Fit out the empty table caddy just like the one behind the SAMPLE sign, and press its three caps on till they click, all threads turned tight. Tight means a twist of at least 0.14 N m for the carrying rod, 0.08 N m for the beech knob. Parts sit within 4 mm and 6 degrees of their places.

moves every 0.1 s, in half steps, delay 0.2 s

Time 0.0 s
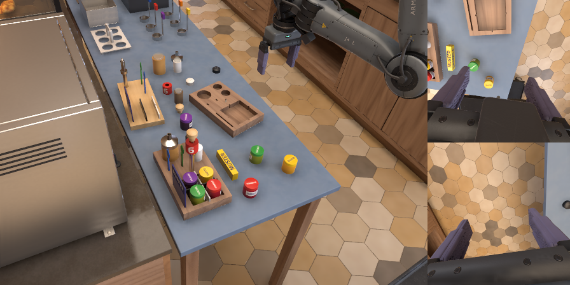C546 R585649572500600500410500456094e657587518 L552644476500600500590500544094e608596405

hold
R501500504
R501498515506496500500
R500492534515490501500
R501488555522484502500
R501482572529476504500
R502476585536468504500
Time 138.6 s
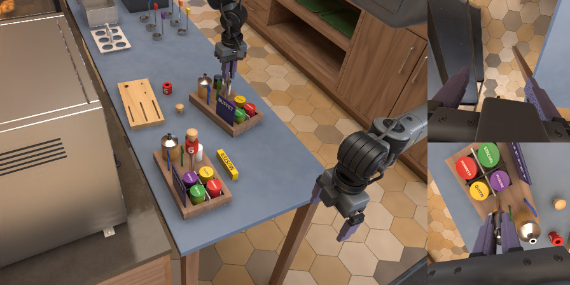C546 R519675506500600501409500458014e512561566 L572669361500600500462500592094e647620412

R499506498498566501500
R499506498500592500500e498502501
R500506500500606500500
R500506500498612501500
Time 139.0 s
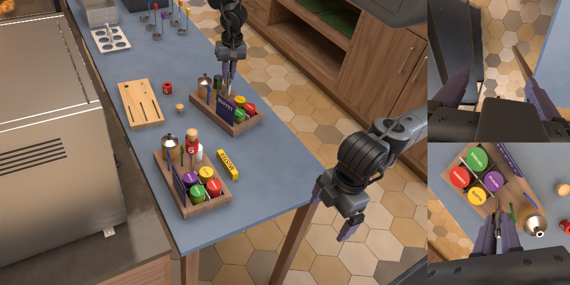C546 R519675506500600501401500489014e512561567 L572669361500600500462500592094e647620412

R500506500498616501500
R500506500500616500500
R500506500500616500500e502504499
R500506500500616500500
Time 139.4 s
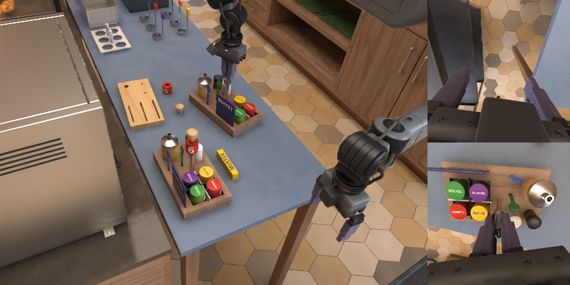C546 R519675506500600500433500574014e514563568 L572669361500600500462500592094e647620412

R499506498500616500500
R500506500500616500500
R500506500500616500500
R501506497500616500500e500504500
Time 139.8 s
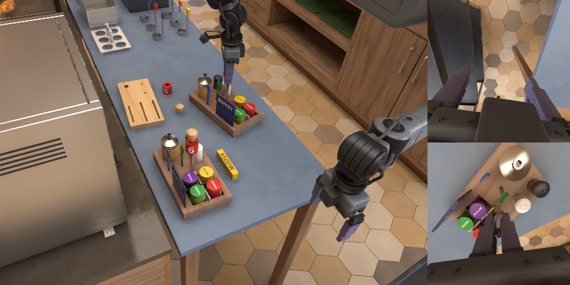C546 R519675506500600500513500599014e515563568 L572669361500600500462500592094e647620412

R499506498500614500500
R499506498500614500500
R499506498500616500500
R499506498500616500500
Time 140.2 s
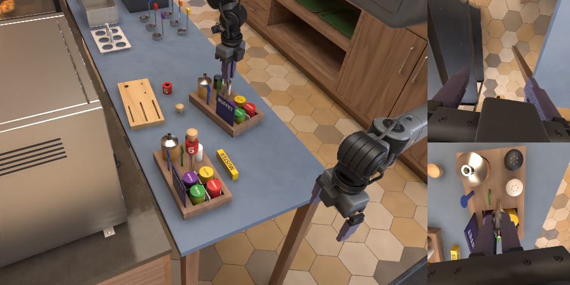C546 R519675506500600500577500563014e515564569 L572669361500600500462500592094e647620412

R499506498500616500500
R499506498500616500500e501506497
R499506498500616500500
R499506498500616500500
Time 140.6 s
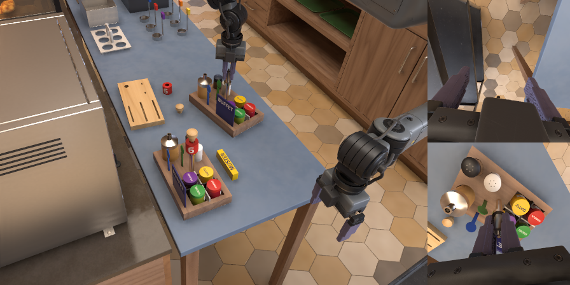C546 R519675506500600500598500482014e517565570 L572669361500600500462500592094e647620412

R499506498500616500500
R499506498500614500500e499504498
R499506498500612500500
R499506498500600500500
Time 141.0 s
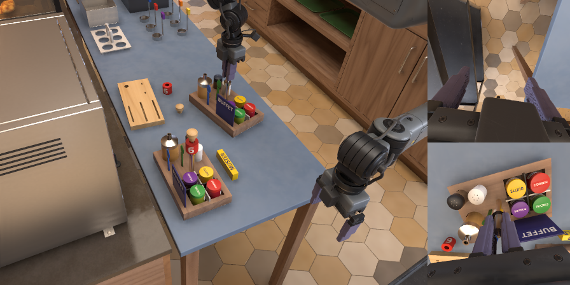C546 R519675506500600500550500413014e518566570 L572669361500600500462500592094e647620412

R499506498500578500500
R499506498500546500500
hold
hold
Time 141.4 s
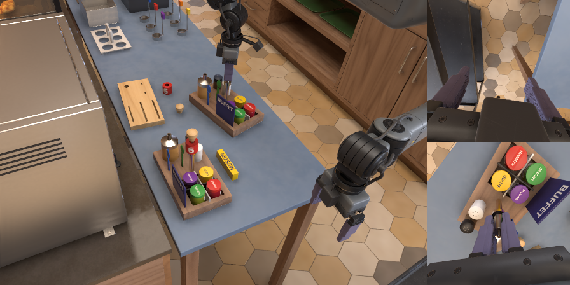C546 R520675506500600500487500401014e518566570 L572669361500600500462500592094e647620412

hold
R499506498500500500510
R499506498500500500507
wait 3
R500504500
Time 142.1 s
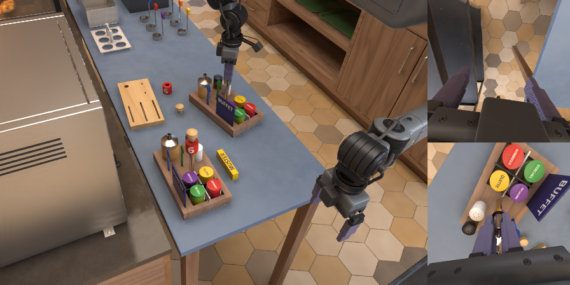C546 R519676506500600500484500401021e518567570 L572669361500600500462500592094e647620412

R501500502500484500500
R500500500500454500500
R500500500500424500500
R500500500500402500500e492492496
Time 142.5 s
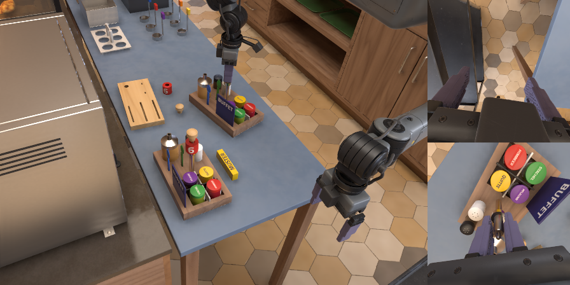C546 R519676506500600500500500400021e518567570 L572669361500600500462500592094e647620412

R500500500500390500500
R498500501500386500500
R500500500500386500500
R500500500500386500500
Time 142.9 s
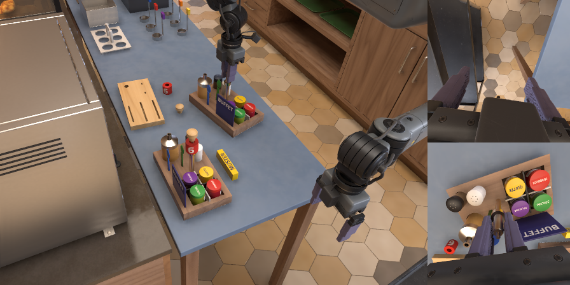C546 R519676506500600500571500430021e517566569 L572669361500600500462500592094e647620412

R500500500500386500500
R500500500500384500500e492494495
R500500500500386500500
R498500501500386500500
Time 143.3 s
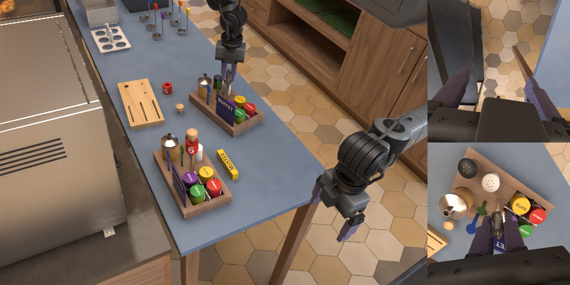C546 R519676506500600500600500498021e517565569 L572669361500600500462500592094e647620412

R501500502500386500500
R500500500500386500500
R500500500500386500500e492492496
R500500500500386500500
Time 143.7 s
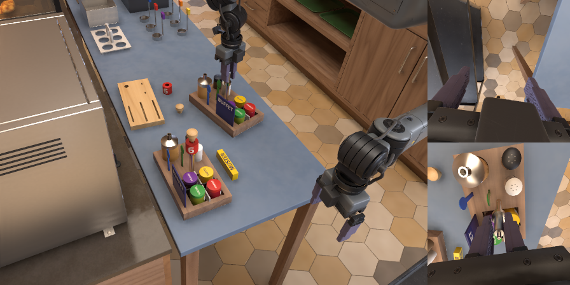C546 R519676506500600500566500575021e516564569 L572669361500600500462500592094e647620412

R500500500500384500500
R500500500500384500500
R499500498500386500500
R499500498500386500500e490492497
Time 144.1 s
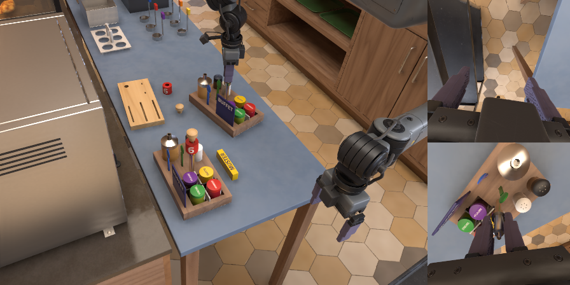C546 R519676506500600500474500597021e514563568 L572669361500600500462500592094e647620412

R500500500500386500500
R500500500500386500500
R502500499500386500500
R500500500500386500500e494494496
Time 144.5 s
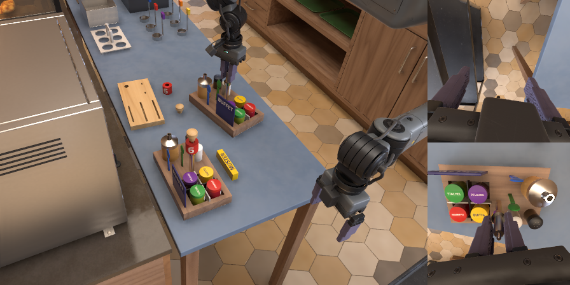C546 R519676506500600501410500543021e513562567 L572669361500600500462500592094e647620412

R500500500499386498500
R500500500499386498500
R501500502500396500500
R500500500500412500500e492492495
